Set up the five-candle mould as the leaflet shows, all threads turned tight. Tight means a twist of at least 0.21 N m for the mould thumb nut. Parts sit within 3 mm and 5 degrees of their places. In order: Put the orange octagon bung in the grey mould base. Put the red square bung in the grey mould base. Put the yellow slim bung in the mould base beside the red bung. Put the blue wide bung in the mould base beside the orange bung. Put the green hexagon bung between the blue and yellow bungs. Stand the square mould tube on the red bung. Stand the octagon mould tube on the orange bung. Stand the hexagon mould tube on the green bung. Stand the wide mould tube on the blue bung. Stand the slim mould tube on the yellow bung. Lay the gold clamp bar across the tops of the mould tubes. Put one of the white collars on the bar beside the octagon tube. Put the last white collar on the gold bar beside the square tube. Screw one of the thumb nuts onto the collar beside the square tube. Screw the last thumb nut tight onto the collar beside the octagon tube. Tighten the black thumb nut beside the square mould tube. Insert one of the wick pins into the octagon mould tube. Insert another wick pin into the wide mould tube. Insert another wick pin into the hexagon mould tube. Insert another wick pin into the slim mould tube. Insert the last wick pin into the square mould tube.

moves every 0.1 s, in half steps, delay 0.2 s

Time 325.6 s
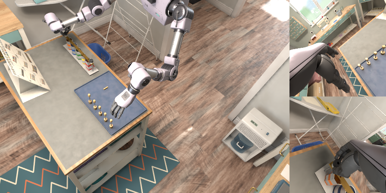C554 R371789596500600501541499591026t513527624i522566625m505569626r488543555l472540551e438723589 L493750408500600500581500559096t515512623i526395624m505394625r484394622l460398603e561744470

R500500498498458500500t500496500i500503500m500503499
R502500500500432502500m500503500
R502500500500410500500m500502500r500500501
R504502500500400500500t501499500i500501500r500498505l500499504
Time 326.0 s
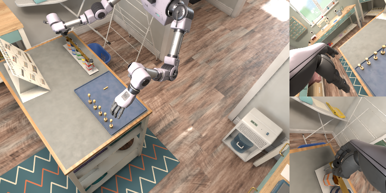C554 R371789596501600500518500598032t513524624i523569625m505571625r488543555l472540551e442731591 L493750408500600500581500559096t515512623i526395624m505394625r484394622l460398603e561744470

R502500500500400502500r500497506l501498505
R504500502500400502500i500502501r500498507l501498506
R502498500500398500500r500499505l500499504
R500498500500396500500r500500504l500500503
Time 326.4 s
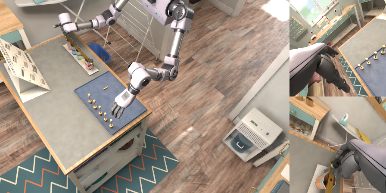C554 R371789596500600500447500585034t514522624i523570625m505572625r489540561l473538555e458752603 L493750408500600500581500559096t515512623i526395624m505394625r484394622l460398603e561744470

R500500500498396500500
R502500502498396500500
R502498502498400500500
R500498500498400500500
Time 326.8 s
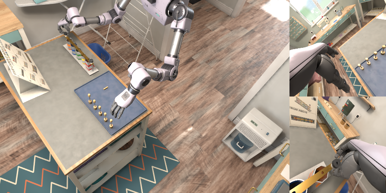C554 R372789596500600501402500522035t514522624i523572626m505572625r489540566l473538559e468760621 L493750408500600500581500559096t515512623i526395624m505394625r484394622l460398603e561744470

R498500500498398500500
R498500502498398498500
R498500504498396498500
R498498502498400498500
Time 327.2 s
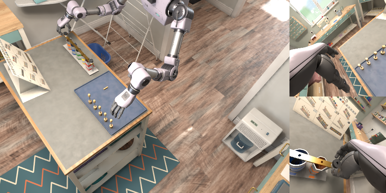C554 R372789596499600502415500447035t514522624i523572626m505572625r489540566l473538559e466755642 L493750408500600500581500559096t515512623i526395624m505394625r484394622l460398603e561744470

R498498502498400498500
R496498502498400498500
R496496502498398498500i500498500
R498496500498414496500t501504501i499495500m500497501
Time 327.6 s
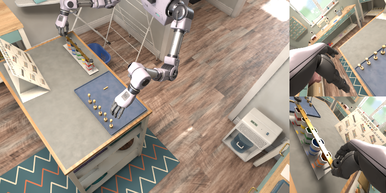C554 R372789597499600502476501403035t514522624i523572626m505572625r489540566l473538559e454745646 L493750408500600500581500559096t515512623i526395624m505394625r484394622l460398603e561744470

R500498498500430496500i499494500m500493501
R502498498500458498500t500504500i499494500m500495500
R502496498500484498500t500505500i500499500m500495500
Rt500505499i500497499m500498499
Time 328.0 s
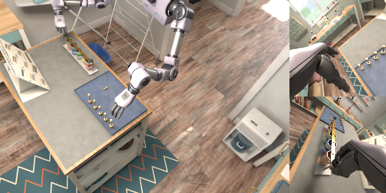C554 R372789596499600500535500406027t515525625i522567626m505568626r489540566l473538559e440735630 L493750408500600500581500559096t515512623i526395624m505394625r484394622l460398603e561744470

Rt501510497i500494498m500496498r500500498l500500498
R498500500t502515495i499492497m500494497r500500497
R498500500500520500500r500500497l500500497
R498498500502548500500t501515496i499492498r500500497
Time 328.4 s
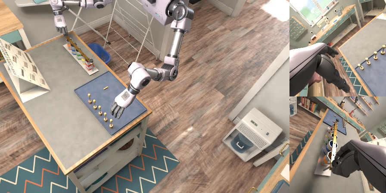C554 R372789597500600500538500407024t515527624i522566625m505566625r489540565l473538558e439734627 L493750408500600500581500559096t515512623i526395624m505394625r484394622l460398603e561744470

R500498500502574500500r500500497l500500498
R500498500500590502500t501514497m500494498r500500497l500500498
R502500500498600502500
R500500500498602502500t502514497r500501497l500501498
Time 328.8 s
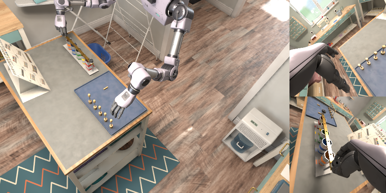C554 R372789597500600502497502400023t515528624i522566625m505566625r489540561l473538555e446740637 L493750408500600500581500559096t515512623i526395624m505394625r484394622l460398603e561744470

R500500498498602502500
R500500498498602502500
R500500498500604500500t503514496r500501499l500501498
R498500498500602500500
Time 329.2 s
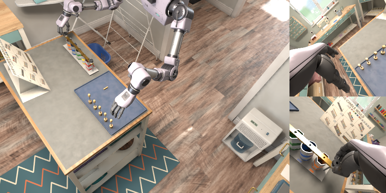C554 R372789596500600501428500431023t514528624i522565625m505566625r488541557l473539553e460749648 L493750408500600500581500559096t515512623i526395624m505394625r484394622l460398603e561744470

R498500498500604500500
R500500500502602500500r500501499l500501499
R500500498502604500500
R498500498502604500500
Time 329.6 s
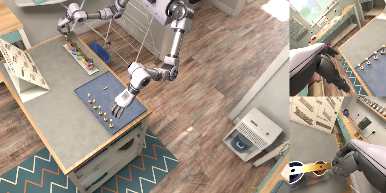C554 R372789596500600499400500500023t514528624i522565625m505566625r488542557l472540551e468758634 L493750408500600500581500559096t515512623i526395624m505394625r484394622l460398603e561744470

R498500498504604498500
R498500498504604498500
R498500498502606498500
R500500498502602498500
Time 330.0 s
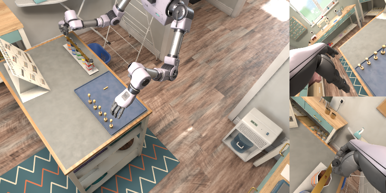C554 R372789596500600499429500571023t514528624i522565625m505566625r488543556l472540551e465758613 L493750408500600500581500559096t515512623i526395624m505394625r484394622l460398603e561744470

R500498498502604498500
R500498498500602498500t504512497i499494499m500495499
R500498498500590498500t502505499i500497499m500498499
R500498498500570498500t500499500i500500499m500499500
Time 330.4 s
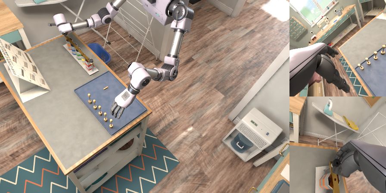C554 R371789596499600500499500600023t514528624i522565625m505566625r488543556l472540551e452745597 L493750408500600500581500559096t515512623i526395624m505394625r484394622l460398603e561744470

R500498498500542498500i500500499m500500499
R502498498500512498500t500499500i500501500
R504500498500480498500t500498500m500500499
R504500498500456498500t500497500i500502500m500501500
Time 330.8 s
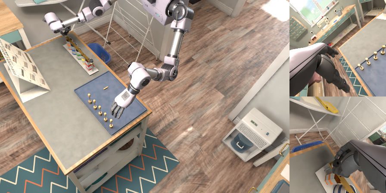C554 R371789596499600500541500591026t514527624i522567625m505568625r488543556l472540551e439725590 L493750408500600500581500559096t515512623i526395624m505394625r484394622l460398603e561744470

R502500498500430498500t500495500i500505500m500504500r500499502l500499502
R500500498500410498500t501496500i500505500r500499505l501498505
R504502500500400500500i500503500r500497506l501498506
R502502500500398500500m500500501r500498506l500499505
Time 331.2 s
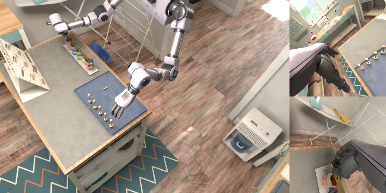C554 R371788596500600500501500600033t514523624i523571625m505571625r488542557l472540552e447738594 L493750408500600500581500559096t515512623i526395624m505394625r484394622l460398603e561744470

R502500502500396500500r500499505l500499504
R500498500500396500500m500499500
R500500500500400500500
R500500500498400500500r500500501
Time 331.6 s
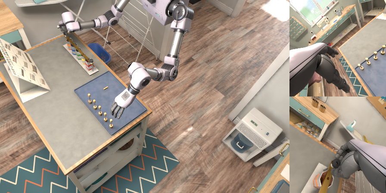C554 R372789596501600500430500572036t515521624i523572625m505572626r489540565l473537559e462755607 L493750408500600500581500559096t515512623i526395624m505394625r484394622l460398603e561744470

R500500500498396500500
R500500500498398500500
R500500500498400500500
R500498502498398498500
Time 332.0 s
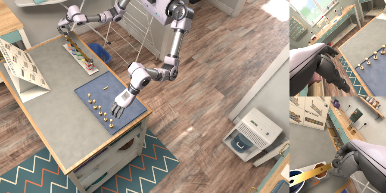C554 R372789596500600502400500502035t515521624i523572625m505571625r489540566l473537559e468760627 L493750408500600500581500559096t515512623i526395624m505394625r484394622l460398603e561744470

R498498502498396498500
R496498502496398498500
R498500502496398498500
R498498502498398498500
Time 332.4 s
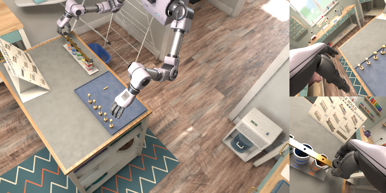C554 R372789596500600502427501431035t515521624i523572625m505571625r489540566l473537559e463753645 L493750408500600500581500559096t515512623i526395624m505394625r484394622l460398603e561744470

R496496502498398498500
R496496502498398496500t500501500m500499500
R498496500498410496500t500504500i500496500m500496500
R500496496500428498500t500505500m500495500
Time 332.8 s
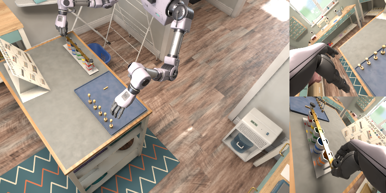C554 R372789597499600501495501400035t515521624i523572625m505571625r489540566l473537559e450743643 L493750408500600500581500559096t515512623i526395624m505394625r484394622l460398603e561744470

R502498498500458498500t500504500i500496500m500495500
R502498498500484498500t500504500i500496500m500495500
Rt500499500i500496500
Rt500501500i500501500m500499500
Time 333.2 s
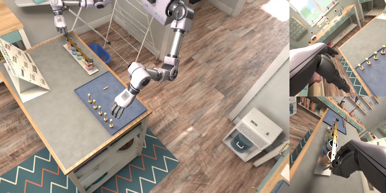C554 R372789597499600500539500408026t515526624i522568625m505566625r489540566l473537559e439734627 L493750408500600500581500559096t515512623i526395624m505394625r484394622l460398603e561744470

R500500500500502498500t501507498i500499499m500497498r500500499
R498500502500522498500t501513497i500496499m500495498r500500497l500500498
R500500500500548500500t501515496i500494498m500493497
R502500502502572500500t501513497r500500497l500500497
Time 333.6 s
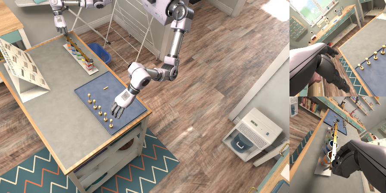C554 R372789596500600500537500407025t515526624i522567625m505565625r489540565l473537559e438733626 L493750408500600500581500559096t515512623i526395624m505394625r484394622l460398603e561744470

R502500500500592500500t502513497i499494499r500500497
R502500500500602502500m500492497l500500498
R502500498498604502500r500500497l500500498
R502500498498604502500l500500498
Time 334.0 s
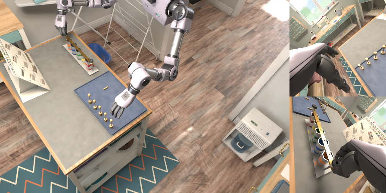C554 R372789597500600502480502402023t514528624i522567625m505566625r489540561l473537556e449742641 L493750408500600500581500559096t515512623i526395624m505394625r484394622l460398603e561744470

R502500498498602500500r500501497l500501498
R500500498500602500500
R500500498500604502500
R500500498502604502500r500501499l500501498
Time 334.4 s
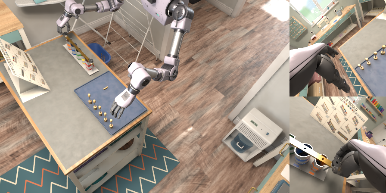C554 R372789596501600500412501453023t514528624i522566625m505565625r488541557l473538553e465754643 L493750408500600500581500559096t515512623i526395624m505394625r484394622l460398603e561744470

R500500498502604502500
R500500498502606500500
R500500498502604500500t503513497m500493498r500501499l500501499
R498500496502604500500
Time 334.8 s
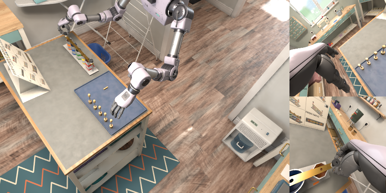C554 R372789596500600500402501519023t514528624i522566625m505565625r488542557l473539551e468759628 L493750408500600500581500559096t515512623i526395624m505394625r484394622l460398603e561744470

R498500498502602500500
R500500498502604500500
R500500498502604500500
R498500498502602498500
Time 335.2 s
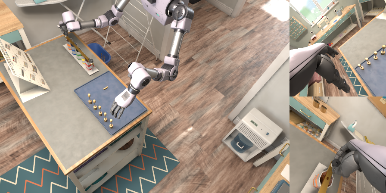C554 R372789596500600499444501583023t515528624i522566625m505565625r488543556l472540551e462755608 L493750408500600500581500559096t515512623i526395624m505394625r484394622l460398603e561744470

R498500498502602498500t502511497m500494498
R498500498502590498500t501505499i500498499m500497499
R498498498500572500500t501500500i500501500m500499500
R500498500500542500500t501499500m500500499
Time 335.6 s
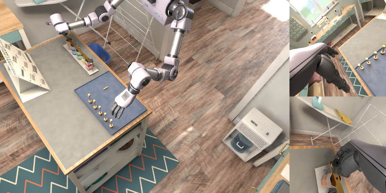C554 R372789596500600500517500599023t514528624i522566625m505565625r488543556l472540551e448739595 L493750408500600500581500559096t515512623i526395624m505394625r484394622l460398603e561744470

Rt501499500i500501500m500500499
R502500498500484500500t500499500i500501500
R502500498500456500500t500497500i500503500m500502500
R502502498500432500500t500495500i500504500m500505500r500499502l500499502
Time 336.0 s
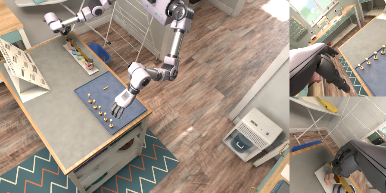C554 R371789596500600500540500592026t514526624i522568625m505568625r488543556l472540551e439724590 L493750408500600500581500559096t515512623i526395624m505394625r484394622l460398603e561744470

R500500498500410500500r500499505l500499504
R502502500500400500500m500503500r500497506l501498505
R504502502500398500500r500498506l500499505
R502500502500396500500t501500500m500499500r500499505l500499504
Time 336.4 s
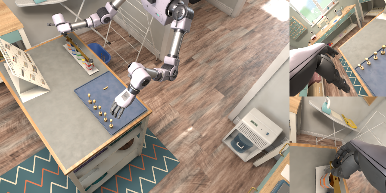C554 R372789596500600500485500599035t514522624i523571625m505572625r488541559l473539554e451743596 L493750408500600500581500559096t515512623i526395624m505394625r484394622l460398603e561744470

R500500500500398500500l500500503
R500500500500396500500
R500500502498398500500r500500501l500500501
R500500502498396500500
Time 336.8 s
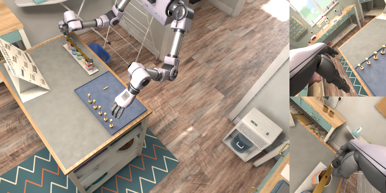C554 R372789596501600501419500559035t515522624i523572625m505572625r489540565l473538559e464757611 L493750408500600500581500559096t515512623i526395624m505394625r484394622l460398603e561744470

R500500500498396500500
R500500500498400500500
R500500502496398500500
R498500502496396498500
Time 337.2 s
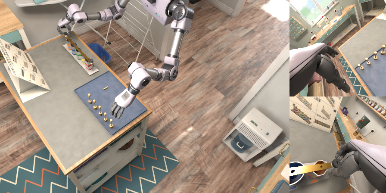C554 R372789596500600502401501485035t515522624i523572625m505572625r489540566l473538559e468759632 L493750408500600500581500559096t515512623i526395624m505394625r484394622l460398603e561744470

R498498502498398498500
R498498502498398498500
R498498504498398498500
R496498502498400498500
